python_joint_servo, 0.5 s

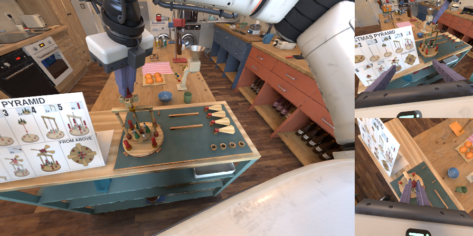R joints 116 21 -91 95 -81 78 41, 499 9 288, 34 23 -91, 57 -82 1, 16. L joints -21 43 75 138 -70 97 -8, 306 345 261, 65 -51 -56, -54 -83 12, 128. Torso joints 388. Base. Head -21 47. Camera 145 -28 497, 64 -24 -73, -35 -94 0
right.servo_j([2.026, 0.366, -1.584, 1.655, -1.415, 1.359, 0.719])
right.gripper.move(0.016)
left.servo_j([-0.365, 0.758, 1.304, 2.407, -1.219, 1.697, -0.143])
left.gripper.move(0.128)
torso.move(0.388)
base.move(0.000, 0.000, 0.000)
head.move(-0.360, 0.813)

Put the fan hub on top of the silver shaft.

right.servo_j([2.025, 0.367, -1.585, 1.655, -1.416, 1.358, 0.718])
right.gripper.move(0.031)
